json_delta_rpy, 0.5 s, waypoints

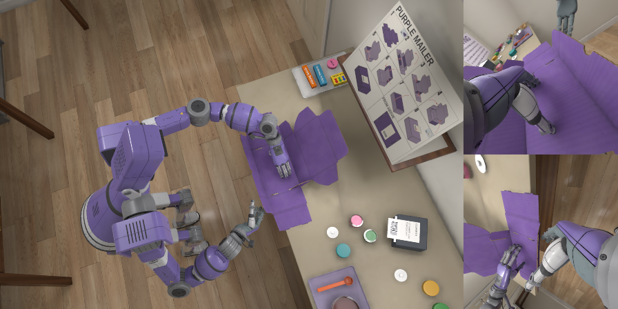R 487 -160 84, 57 82 1, 23 -14 -96, 96, tips 15 -12 123, 21 106 124, 4 106 125, -13 107 121. L 630 8 15, 1 -2 -100, -7 100 -3, 96, tips 16 9 122, 21 -106 124, 4 -107 125, -13 -107 122. Base. Camera 520 -507 1599, -4 37 -93, 95 -28 -15

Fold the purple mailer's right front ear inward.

{"right": {"position": {"x": 50.0, "y": 13.4, "z": 20.7}, "rotation": {"roll": -8.7, "pitch": -8.1, "yaw": 16.4}, "thumb": {"thumb_x": -0.2, "thumb_y": 0.2, "thumb_z": 0.1}, "index": {"index_x": 0.3, "index_y": 0.1, "index_z": -0.6}, "middle": {"middle_x": 0.2, "middle_y": 0.7, "middle_z": 0.3}, "ring": {"ring_x": 0.5, "ring_y": 0.1, "ring_z": 0.7}}, "left": {"position": {"x": -1.7, "y": 2.0, "z": -9.6}, "rotation": {"roll": 0.8, "pitch": 0.6, "yaw": -0.4}, "thumb": {"thumb_x": -1.2, "thumb_y": -1.4, "thumb_z": 0.2}, "index": {"index_x": 0.1, "index_y": -0.3, "index_z": 0.3}, "middle": {"middle_x": 1.0, "middle_y": 5.0, "middle_z": 0.9}}}
